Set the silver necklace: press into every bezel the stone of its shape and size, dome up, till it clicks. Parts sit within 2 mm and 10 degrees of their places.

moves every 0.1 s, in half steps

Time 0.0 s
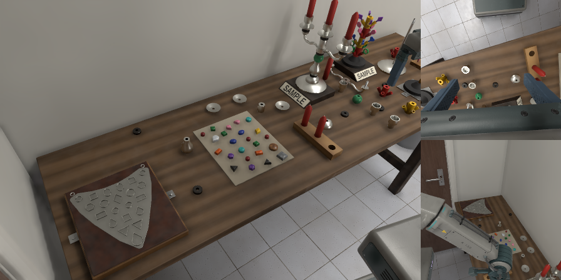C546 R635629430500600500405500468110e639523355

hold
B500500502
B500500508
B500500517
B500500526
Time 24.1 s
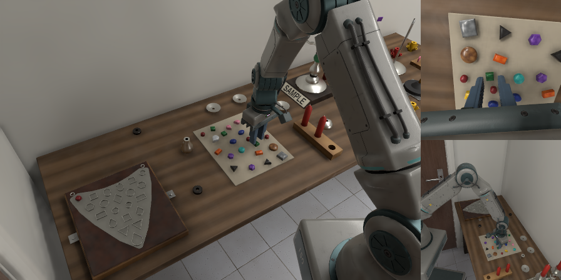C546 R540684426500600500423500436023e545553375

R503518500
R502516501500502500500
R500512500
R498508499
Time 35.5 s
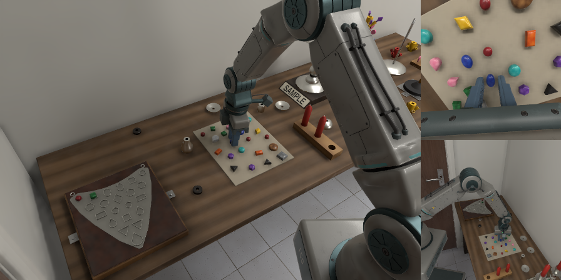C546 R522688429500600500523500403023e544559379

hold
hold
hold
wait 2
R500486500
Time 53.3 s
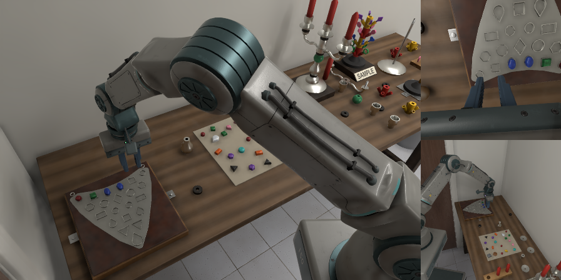C546 R454671391500600500411500454023e504561339

R574472578500516500500
R575474576500518500500
R576476577500518500500
R577482580500518500500
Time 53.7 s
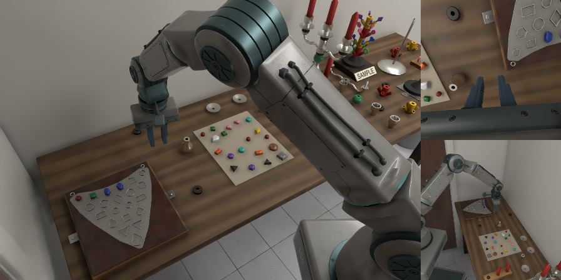C546 R470665408500600500406500466023e511557347

R577488580500518500500
R576498577500518500500
R576508577500520500500
R576522577500520500500
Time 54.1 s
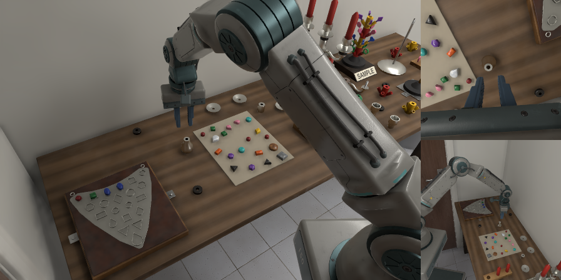C546 R487664424500600500402500479023e518557357

R575534573500518500500
R566546564500514500500
R558552555501512498500
R544554544501508498500
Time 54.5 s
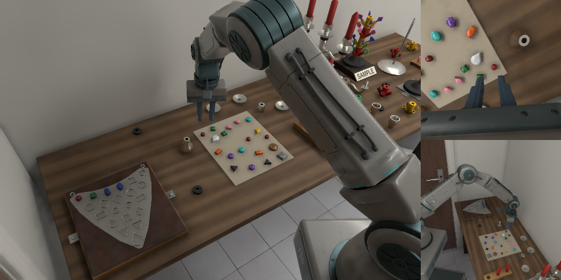C546 R502674439500600500400500491023e522565369

R532548531500504500500
R516538515502502501500
R508528506
R503514500
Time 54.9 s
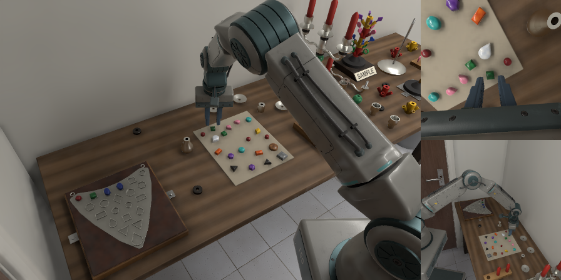C546 R506682443500600500400500493023e523571374

hold
hold
R498500499
hold
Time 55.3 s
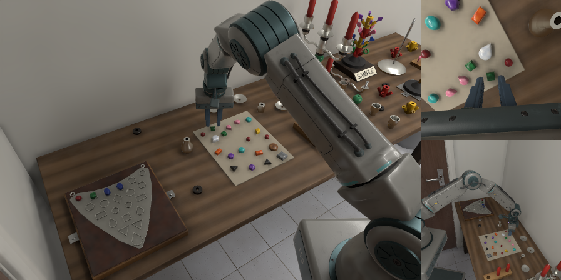C546 R506683443500600500400500493023e523571374

R498508499500496500500
R498514499500492500500
R500518500500492500500
R500516500
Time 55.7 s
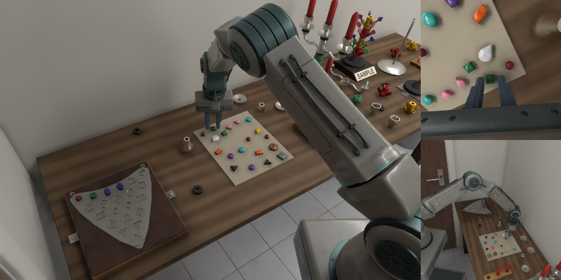C546 R506686443500600500401500488023e523573375

R500512500500498500500
R500506500
R500504500
R500502500500500500477
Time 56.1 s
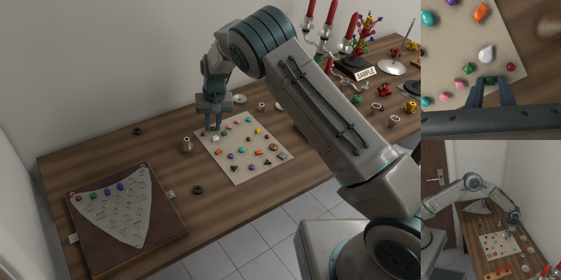C546 R506687443500600500401500488022e523574375

R500500500
hold
hold
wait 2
R500488500
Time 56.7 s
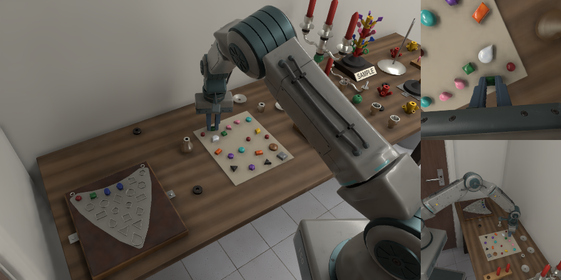C546 R506687443500600500401500488014e523574375

R498474499
R490456490
R481444479500498500500e491464470
R465436467500492500500e486458457
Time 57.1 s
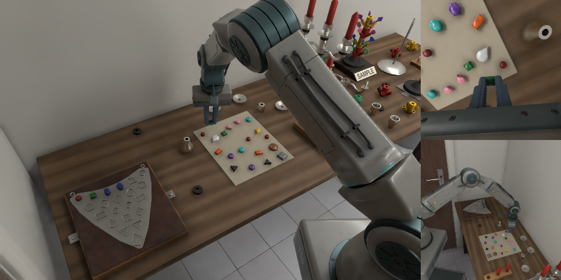C546 R503677440500600500401500486014e522568371

R451434455500488500500
R443442443498486499500
R435452437498486499500
R432468432500484500500
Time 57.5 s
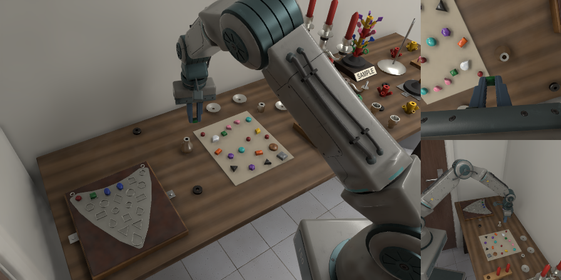C546 R490665428500600500403500476014e519559361

R430482428500484500500
R428496426500484500500
R428506426500484500500
R431514426500484500500
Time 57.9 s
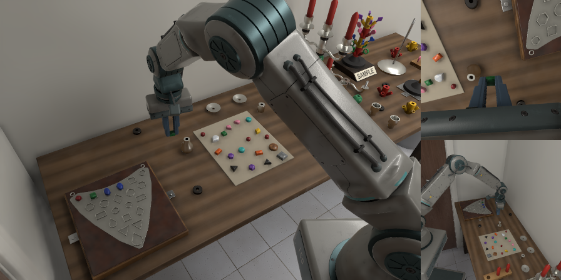C546 R475665412500600500406500465014e514556351

R431520426499484502500
R431524426499484502500
R431526429500484500500
R436526433500486500500
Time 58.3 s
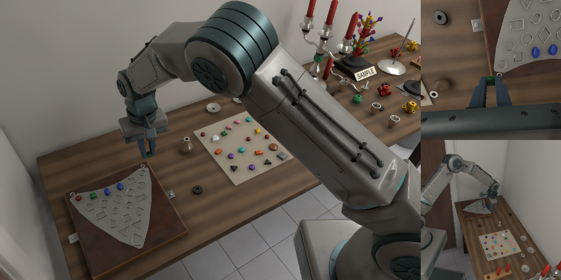C546 R460670396500600500411500454014e507559343

R444526439500490500500
R455526451500494500500
R465528464
R480524481
